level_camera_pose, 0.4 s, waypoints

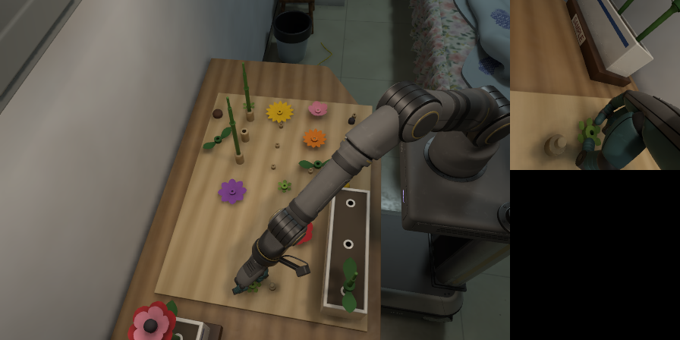R -71 863 222, 0 100 0, -87 0 -50, 13, tips 14 22 90, 14 58 92, 5 36 62. Base. Camera 878, -6 85 53, 100 7 0
R482716305500600500413500450013t500500500i500500500m500500500 B500500500

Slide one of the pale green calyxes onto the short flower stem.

R482716306500600500413500450006t501505500i501495500m500500499
